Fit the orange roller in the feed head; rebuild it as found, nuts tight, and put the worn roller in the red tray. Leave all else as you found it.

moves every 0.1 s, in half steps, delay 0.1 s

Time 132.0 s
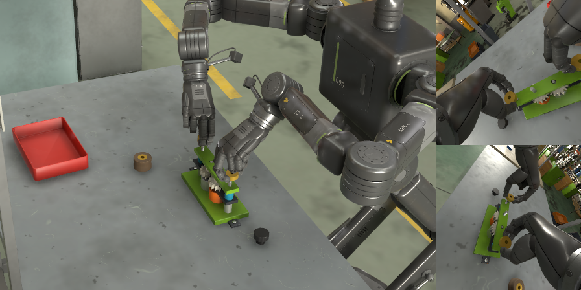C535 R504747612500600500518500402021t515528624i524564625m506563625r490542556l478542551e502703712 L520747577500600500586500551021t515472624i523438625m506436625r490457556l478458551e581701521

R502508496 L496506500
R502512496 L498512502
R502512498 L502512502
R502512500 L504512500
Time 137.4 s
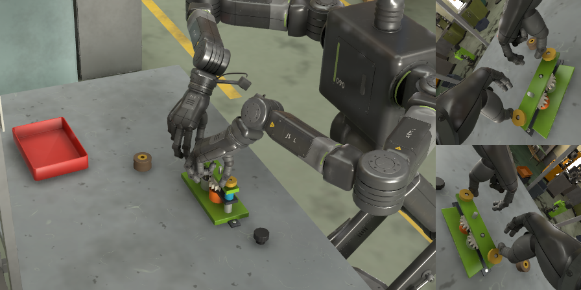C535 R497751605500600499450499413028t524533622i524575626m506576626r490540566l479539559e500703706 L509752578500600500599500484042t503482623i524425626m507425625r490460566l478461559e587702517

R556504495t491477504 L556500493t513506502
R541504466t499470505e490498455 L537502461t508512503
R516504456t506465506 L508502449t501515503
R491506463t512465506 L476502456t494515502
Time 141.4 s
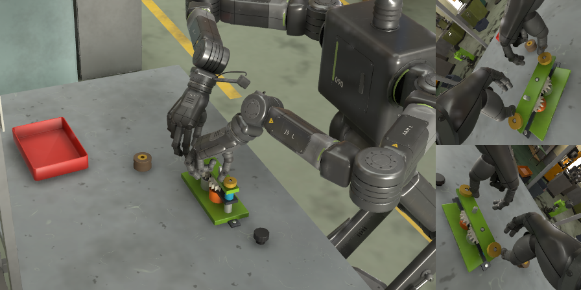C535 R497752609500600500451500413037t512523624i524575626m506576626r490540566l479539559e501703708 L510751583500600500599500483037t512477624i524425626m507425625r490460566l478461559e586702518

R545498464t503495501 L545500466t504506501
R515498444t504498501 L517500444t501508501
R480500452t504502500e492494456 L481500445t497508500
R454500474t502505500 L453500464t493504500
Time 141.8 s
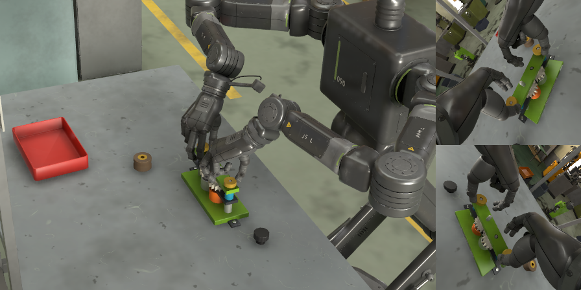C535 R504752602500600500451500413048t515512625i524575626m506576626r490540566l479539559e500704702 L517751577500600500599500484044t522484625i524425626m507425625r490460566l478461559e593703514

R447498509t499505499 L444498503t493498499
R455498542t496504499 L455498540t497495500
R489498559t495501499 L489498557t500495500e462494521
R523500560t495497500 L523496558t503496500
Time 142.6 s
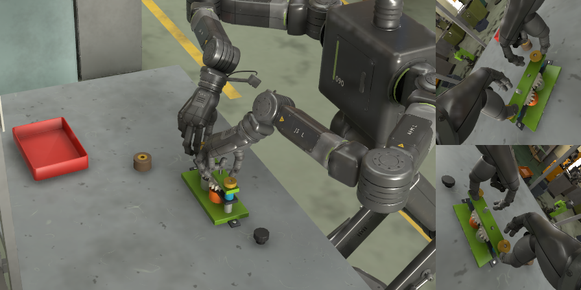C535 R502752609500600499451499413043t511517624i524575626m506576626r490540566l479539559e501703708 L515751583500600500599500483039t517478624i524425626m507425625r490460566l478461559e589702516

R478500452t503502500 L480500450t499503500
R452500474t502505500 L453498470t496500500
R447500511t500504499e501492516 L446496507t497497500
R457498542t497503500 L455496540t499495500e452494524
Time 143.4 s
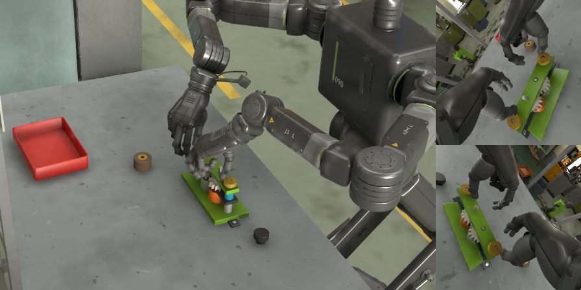C535 R496752608500600500451500413036t513524624i524575626m506576626r490540566l479539559e501703709 L509751582500600500599500483039t513479624i524425626m507425625r490460566l478461559e586702518

R537498509t501497500 L554500471t501503500
R516500501502496500500t502499500 L539502461500496500500
R502500500502468500500t502501500 L520500472500468500500
R500500502502434500500e504484518 L507498489500436498500t499501500e473496512
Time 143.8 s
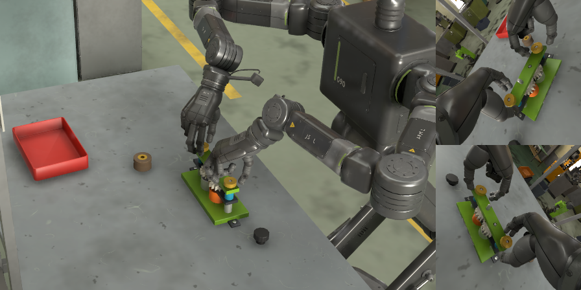C535 R504752611500600500454500411043t514517624i524575626m506576626r490540566l479539559e502703711 L520752578500600500599500487042t516481624i524425626m507425625r490460566l478461559e594703513

R498498504500416500500 L502496502500418500500e442496531
R498496502498414500500 L500496504498412500500t499500500
R500496502498414500500 L500498504500412500500
R502498500500412500500 L500498502500412500500e424494553
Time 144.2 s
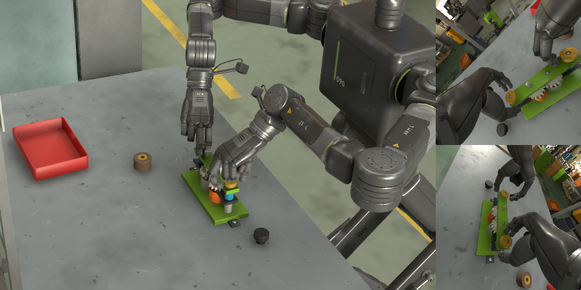C535 R504752612500600501509501400042t515518624i524575625m506576626r490540566l479539559e502701713 L520752577500600500591500542042t515482624i524425626m507425625r490460566l478461559e586703518

R504498498500416498500 L502498500498416500500e430466552
R504496500498444498500 L502496500498444500500
R504496502498476500500 L502496502498476500500
Le494492504
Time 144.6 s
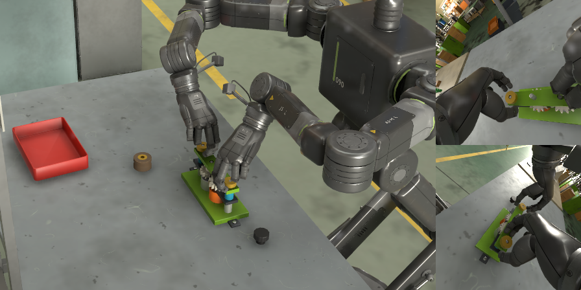C535 R503752612501600500553500416042t515518624i524575625m506576626r490540566l479539559e500705707 L520752577500600500561500579042t515482624i524425626m507425625r490460566l478461559e573699527

hold
hold
hold
hold
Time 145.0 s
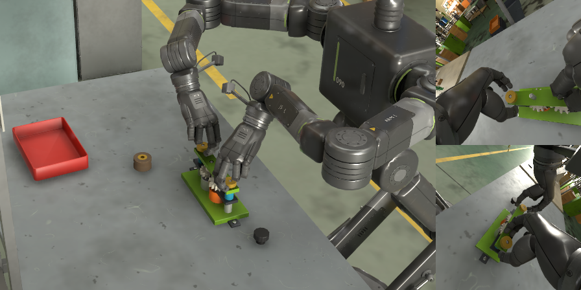C535 R504752612500600500554500416042t515518624i524575625m506576626r490540566l479539559e500705706 L520752577500600500561500580042t515482624i524425626m507425625r490460566l478461559e572698528

L502498500
R502500500
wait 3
R502498498t500506500i500494500m501494500 Lt500495500i500506500m500506500
Rt500511500i500488500m501488500 Lt500489500i500511500m500511500e500490500
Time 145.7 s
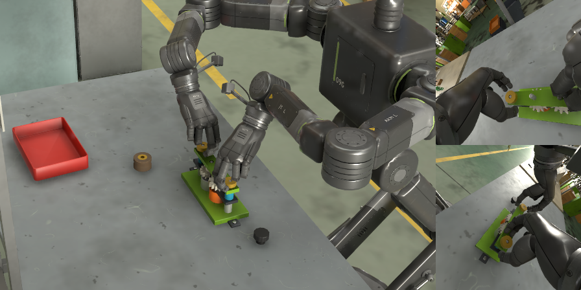C535 R504752612500600500554500416042t515518624i524575625m506576626r490540566l479539559e500705706 L520752577500600500561500579042t515482624i524425626m507425625r490460566l478461559e572698528

Rt500512500i500487500m500487500 L502500498t500488500i500512500m500512500
Rt500511500m500489500 Lt500489500i500511500m500511500
Rt500500499i499498500m500498499 L502498500t500497499i500503499m500503499
Rt501513496i498494498m499493496r500500499l500500499 Lt502484495i498508497m499507496r500500498l500499498
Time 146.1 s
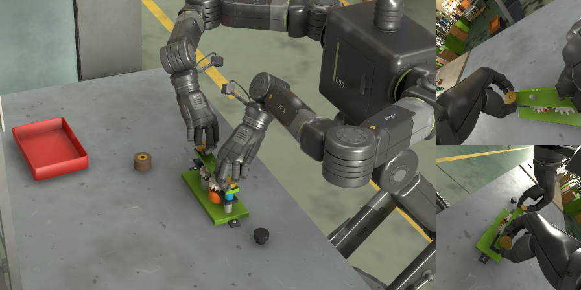C535 R504752611500600500554500416023t515527625i525564626m507565627r490540566l479539559e500705706 L520752577500600500561500580023t515473625i524435626m507435626r490460566l478461559e572697528

Rt503526490i498488495m499487493r500500497l500500497 Lt503471488i497514494m499512493r500500497l501500497
Rt504533486i497484493m499483492 L502498502t503469487i497516494m499514493r500500497l501499497
Rr500500497l501500497 Lt504468486i498519493m500516493r500500497l501499497
Rt503532487i497483494m499482492r500500497 Lt504469487r500500497
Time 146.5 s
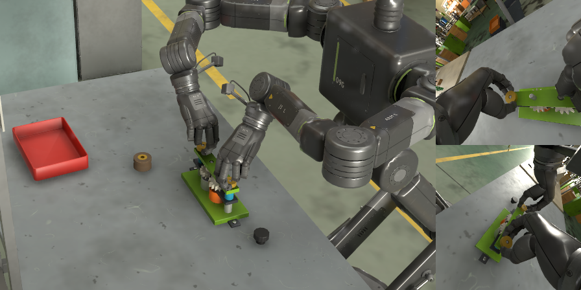C535 R504752611500600500554500416020t515529624i524563625m506565625r490540563l479539557e500705706 L520752577500600500561500579021t515471624i523435625m506436625r490460563l479461557e572697528

R502496500500506500500l501501498 L502496500500506500500r500500497l500500498e504486498
R502496500500518500500r500500497l500500498 L500498502500518500500t503469487i496518494r500500497l500500498e511478491
R500496500500540500500 L500498502500540500500
R500496500500566502500r500501497l500500498 L500498502502566500500r500499497l500499498
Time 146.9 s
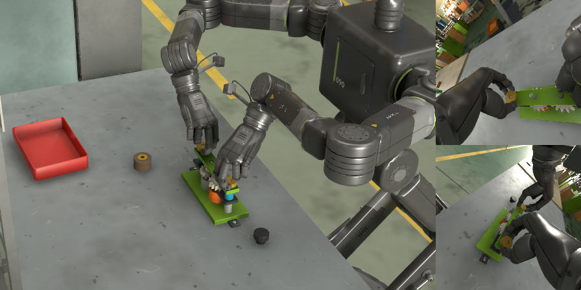C535 R504752612500600500550500413020t514529624i524563625m505565625r490540560l479540554e500705707 L520752577500600499565500576020t516471624i525436625m507436625r490460560l479460554e573695527

R502496498500564500500 L502498502502566502500
R502496498498536500500 L502498502500538502500
Rt509532486r500501499l500501499 Lr500499499l500499499
hold
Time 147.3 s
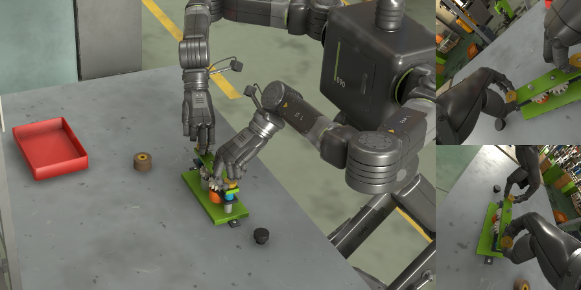C535 R504752611500600500516500401019t511529624i525562625m505564625r490541558l479540552e502702712 L520752577500600500587500549020t517471624i525436626m507436625r490459557l478459552e582695520

hold
R500496500500512500500r499501499l500501499 L500498504500512500500i496519493m499515494r500499499
R498496500500528500500 L500498504500526500500
R500496500502550502500 L500498504502550500500
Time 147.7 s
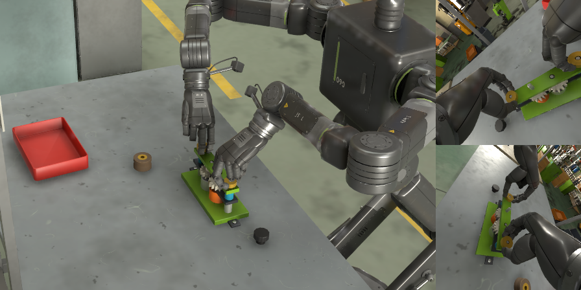C535 R504752611500600500512500401019t511529624i525562625m505564625r490542557l478541551e502702713 L520752577500600499589500545020t518471624i525436626m506437625r490458556l478458551e583695520

R500496500502568502500e500502500 L500498502502568500500t499468487
R498496500500556502500t510532487r500501500 L502498502500556502500
R498496500498528500500 L502498504500526502500
Rt512533486 Lt495468486m500512494
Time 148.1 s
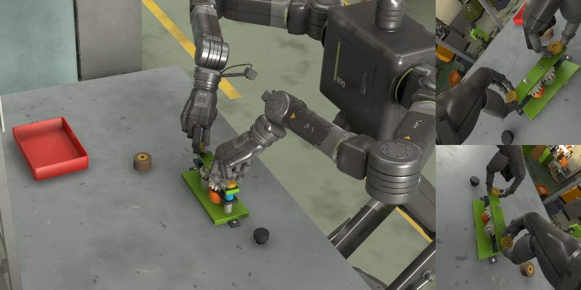C535 R504752611500600501478501402019t510529623i525561625m505564625r490542556l478542551e502702713 L520752576500600500599500512019t520471624i524435626m506438625r490457556l478458551e591695515

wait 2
R498494500t508521494i497490497m501489496 Lt496481494i498512497m501508497
Rt501504499i499498499m500498499 L500496504t499497499i500502499m500502499
Rt500499500i500501500m500501500 Lt500501500i500499500m500499500
R498494502t500499500i500502500m499501500 Lt500501500i500499500m500499500
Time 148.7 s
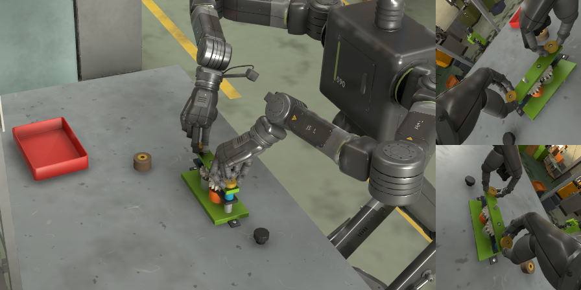C535 R504752611500600500472500404020t510528624i525562625m506565626r490543556l478542551e502703713 L520752577499600500600501507021t520471624i524435626m505437625r490457556l478458551e592695514

Rt501499500i500502500m500502500 L502496504t500501500i500498500m500499500
R502492502t500499500i500502500m500503500 L502492502t500502500i500497500m500498500
R504482502t502494500i499507500m500507500r500499502l500499502 L502480500t499507500i500493500m500493500r500501502l500501502
R500468502t503489500i499513499m501512500r500498504l500499503 L504468498t497511500i500489500m501486499r500501504l501502503
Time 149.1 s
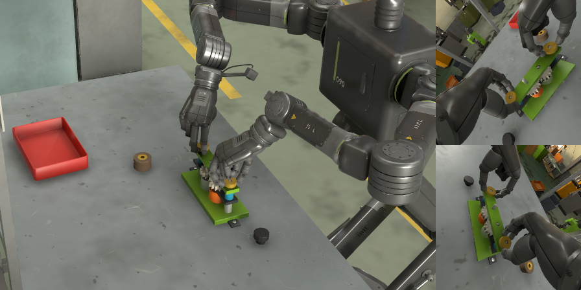C535 R503751611500600500472500404025t510526624i525566626m505567626r490543556l478542551e502702713 L520751577499600500600500506026t520474624i524432626m505434626r490457556l478458551e592695515

R486464505500504500500t504486500i499516500m501515500r500497504l501498506 L515462487500502498500t496515500i500486500m501484500r500503505l501502506
R469466509500508500500t503484500i499517500m501517500r500499505l500499504 L528466472t497514500i500487500m501486500r500501506l500500504
R441478515500518500500t502484500i499516500m500516499r500500504l500500503 L548480448500504500500t498509500l500500503
R416490521502528500500m500510500r500500504l500500502 L562500430500506500500r500499503l500500502
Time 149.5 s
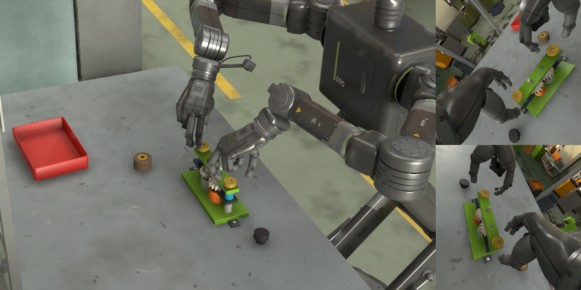C535 R500745612500600500469500405057t514511624i524583626m506584626r490540561l478540556e502699714 L522745574500600500600500505057t516489624i524417626m506417625r490460562l479460556e596692513

R400500525502534500500i500505500m500504500r500500502 L568524426500506500500r500500502
R396504525500536502500r500500502l501500501 L562546430500506500500r500500502l500500501
R406518524500536502500l501500501e500502502 L546570450
R421536521500532500500 L530582469l500501501e546528494
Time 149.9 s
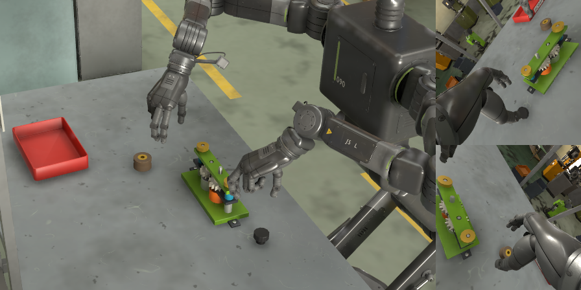C535 R481745617500600500449500414078t515500624i524594625m506593626r490540565l478540558e503700716 L535749560500600500600500501065t515493624i524414626m506414625r490460565l478460558e618696506

R439562517500520500500 L515574487
R455582514l500499501 L506554496
R475580508 L502530500l501500500
R492560503 L502510502
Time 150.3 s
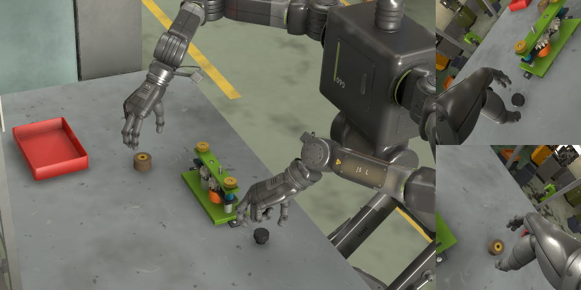C535 R467756620501600501436501423078t515500624i524594625m506593626r490540566l479539559e503704715 L539764555500600500600500501065t515493624i524414626m506414625r490460566l478461559e623702506

R500532502
hold
hold
hold
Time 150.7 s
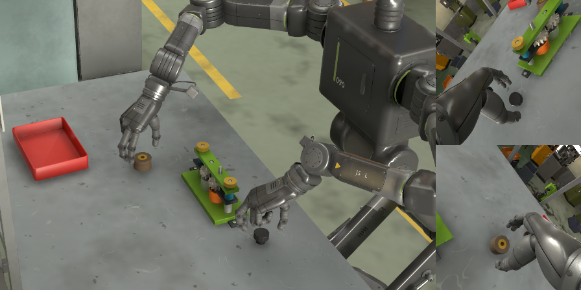C535 R466765621500600500437501423078t515500624i524594625m506593626r490540566l478539560e503708715 L539766556500600500600500501065t515493624i524414626m506414625r490460566l479461559e623703506

R502510502t500504500i500498500m500497500 L500510500t500497500i500501500m500503500
R504524502t500510500i500492500m500492500 L502520500t500491500i500507500m500508500
R504532502t500514500i500488500m500488500 L502528502t500488500i500510500m500512500
R502526502t500513500i500488500m500488500 L502526502t500489500i500510500m500512500
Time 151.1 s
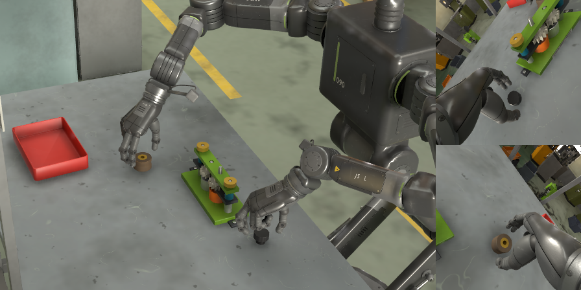C535 R466768621500600501437501423066t515507624i524588626m506588626r490540566l478539560e503709715 L539768555500600500600500501054t515488624i524418626m506419625r490460566l479461559e623704506

R502516502t500512500i500488500m500488500e500500498 L502516502t500490500i500512500m500512500
Rt500510500i500488500m500488500 Lt500490500i500514500m500512500
Rt500509500i500488500m500488500 Lt499490500i500514500m500512500
Rt501504499i500497499m500497498 Lt499502499i500505499m500500499
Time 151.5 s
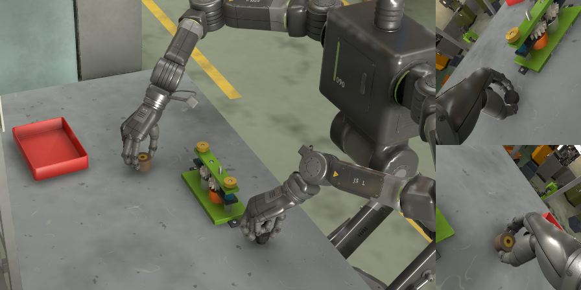C535 R466771621500600500437501423041t515518624i524574626m506574626r490540566l478539560e503710715 L539771555500600500600500501030t515477625i524433626m506433626r490460566l479461559e623705506

Rt502522495i499492498m500492496r500500498l501501498 Lt501484496i498507497m500506496r500500499l500500499
R500494502t504538487i498485495m500485493r500500497 L502496500t504467488i497513494m500513493r500500497l500500497
R500474502t504540485i497481495m500482493l501500497 L500474500t506457482i497519493m499519492
R500448500t504541484i497478494m500479492r500500497l501500497 L500446502i497520493m499519492r500500497l501500497
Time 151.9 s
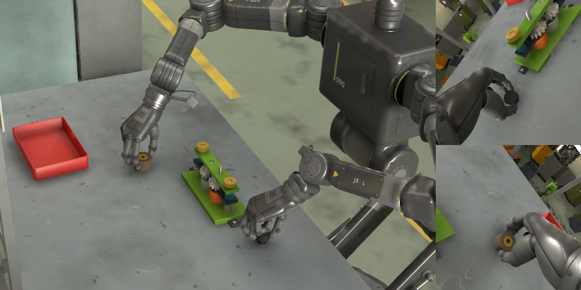C535 R466771621500600501437501423038t516521624i524573625m506573625r490540564l479540558e503710715 L539771555500600500600500501027t515476624i524434625m506434625r490460564l479461557e623705506

R492424501m499478492r500500497 L501420506i497522492m499520491r500500497
R478414504500502502500r500500497l500500498 L497404510l501499498
R450432506500514502500r500500497l500500498 L484400523r499500497l500500498e474454502
R426464508500524500500 L471408541e446452507
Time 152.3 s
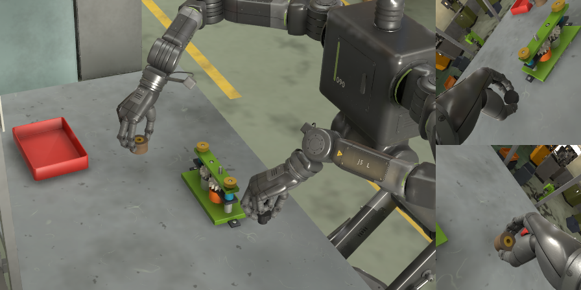C535 R463757622499600500435500424037t516521624i524573625m505573625r490540560l479539555e503705715 L538755556500600500600500501026t516475624i524434626m505435625r491460561l479460555e624700506

R407486510500530500500t503540484r500501497l500501498 L457426558r500499497l500500498
R401496512500530500500 L448450571
R399496511498528500500 L443468579
R401498510500528502500r500501499l500501499e487496447 L441484585t504461483r499499498l500499499e391480541
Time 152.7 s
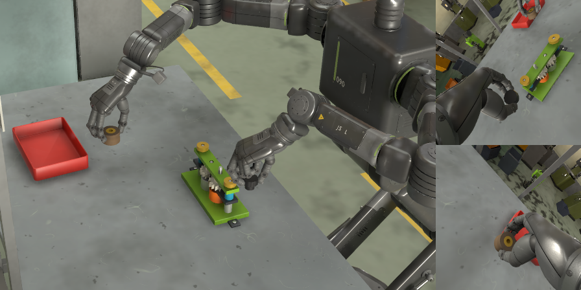C535 R444754624501600500421501438037t516521624i524573625m505573625r490541557l479540552e501703709 L529741569500600500600500501026t516475624i524434626m505435625r490459558l479460552e609692508

R410498510500530502500 L443494585e394484547
R422498507500528502500 L445500579e404490550
R442508505500518502500r499501499l500501499 L459508560r500498499l500499499
R464518503 L475518536
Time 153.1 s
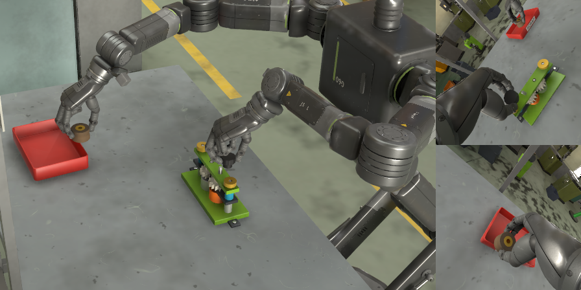C535 R426755626501600500411501455037t516521624i524573625m505573625r490542557l478541551e499703698 L517741586500600500600500501026t516475624i524434626m505435625r490458556l478459551e587688518

R486514501500502502500 L491516517
R498502498
hold
R504496502500500502500
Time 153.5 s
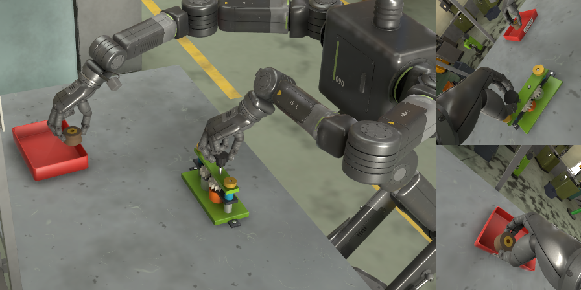C535 R422758626500600500410500456037t516521624i524573625m505573625r490542556l478542551e498704694 L514743589500600500600500501026t516475624i524434626m505435625r490457556l478458551e581690522

hold
Rt502540484r500501500
hold
hold
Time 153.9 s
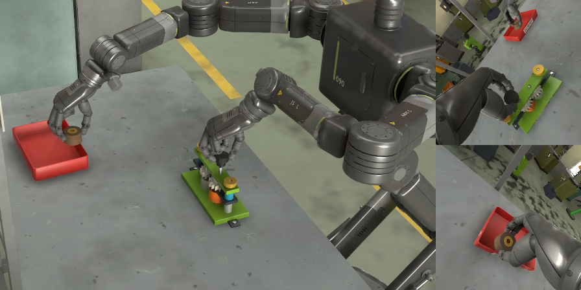C535 R422758626500600500410500456037t515521624i524573625m505573625r490543556l478542551e499704694 L514743589500600500600500501026t516475624i524434626m505435625r490457556l478458551e581690522

R504494498 L504498498
hold
hold
hold
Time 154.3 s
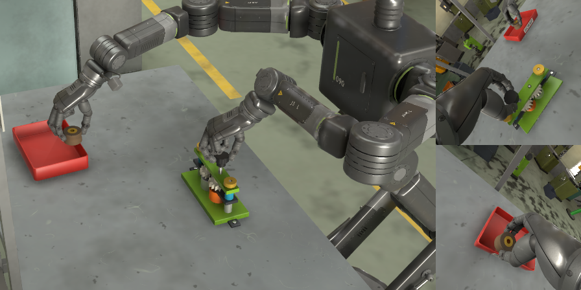C535 R422757626500600500410500456037t514521624i524573625m505573625r490543556l478542551e499704694 L514743589500600500600500501026t516475624i524434626m505435625r490457556l478458551e581690521

L500506500
L500514500t503461483m501519492
L502520500
L502520500
L504522500
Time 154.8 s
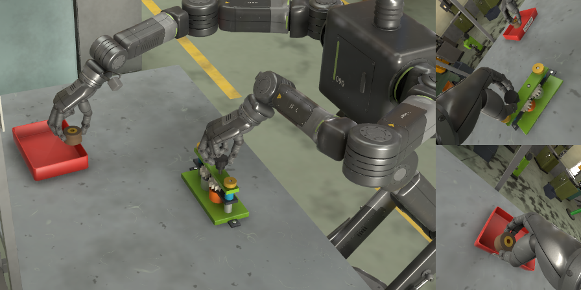C535 R422757626500600500410500456037t514521624i524573625m505573625r490543556l478542551e499704694 L514745589500600500600500501026t515475624i524434626m506434625r490457556l478458551e581692521

L502522500
L504524500
L504532500
L502532500
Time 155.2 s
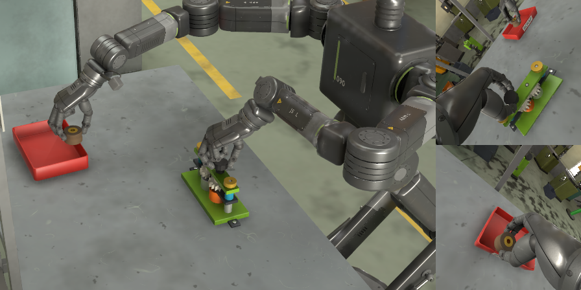C535 R423757626500600500410500456037t514521624i524573625m505573625r490543556l478542551e499704694 L514749589499600500600501501026t514476624i524435625m507434625r490457556l478458551e581694521

L504534500
L504534500
hold
hold
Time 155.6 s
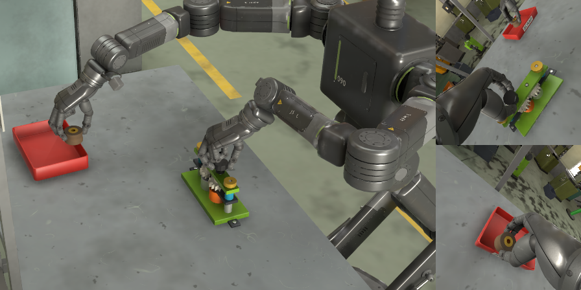C535 R423757626500600500410500456037t514521624i524573625m505573625r490543556l478542551e498704693 L514749589498600500600502501026t513477624i524436625m507435624r490457556l478458551e581694521

L506520497
L506508497
L504500500
L506492499
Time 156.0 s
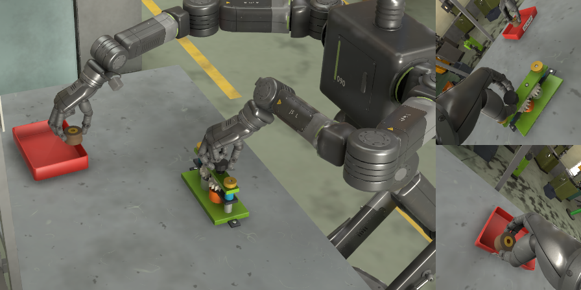C535 R422757626500600500410500456037t514521624i524573625m505573625r490543556l478542551e499704694 L514749589499600500600501501026t513477624i524436625m507435624r490457556l478458551e581694521

L506490499e500490500
Le500486502
hold
Lm499520491
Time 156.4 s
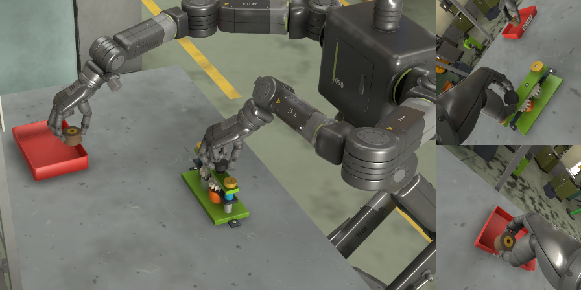C535 R422758626500600500410500456037t514521624i524573625m505573625r490543556l478542551e498705694 L514748589500600500600500501026t513476624i524435625m507435625r490457556l478458551e581693521

hold
Lt503478494i498511497m499511496
L504490500t499500500i499500500m499500500
Lt500501500i500499500m499499500
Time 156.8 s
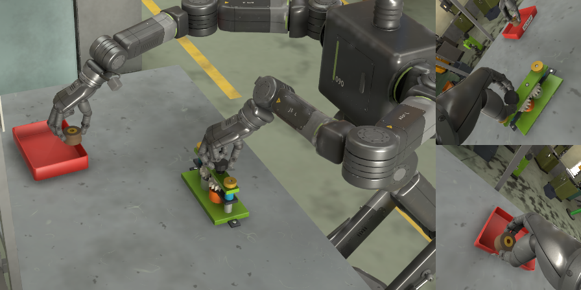C535 R422757626500600500410500456037t514521624i524573625m505573625r490543556l478542551e498704694 L514748589500600500600500501027t513476624i525435625m507434625r490457556l478458551e581692521

R504496500 Lt500501500i500499500m500499500
Ri497478493m501479492 Lt500502499i500499499m500499499
L502496500t500503499i500498499m500498499
L502480500t501506500i499492500m500492500r500502504l500501503
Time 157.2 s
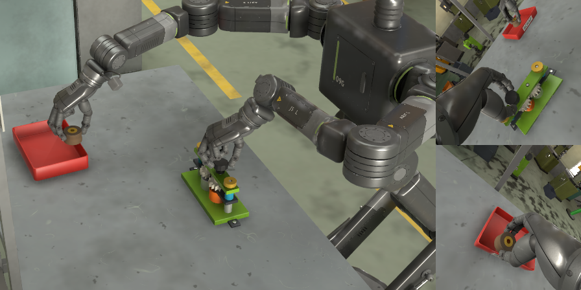C535 R422757626500600500410500456037t514521624i524573625m505573625r490543556l478542551e499704694 L514747589500600500600500501032t513478624i525432626m507432626r490457556l478458551e581692521

L504454498i499491500m500491500r500501503
L508432481t501503501i499494500m500494500r500502507l501502506
L514420455t501500501m500499500r500501504l500501504
L524434426t501499500r500500504l500500503
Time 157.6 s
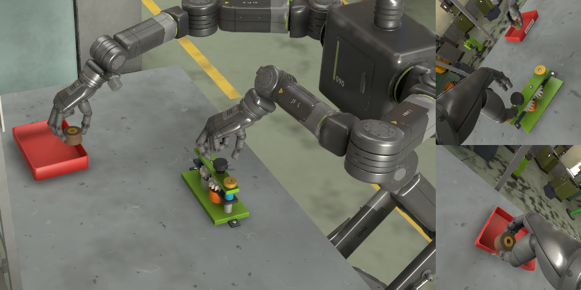C535 R422757626500600500410500456037t514521624i523573625m506573625r490543556l478542551e499704694 L514740587500600500600500501046t514484624i524424625m507423625r490458560l478460554e583688521

L530462403t501499500r500500502l500500502
L528492405r500500502l501501502
L522514430l501500501e560514473
L513518461r500501501l501500501
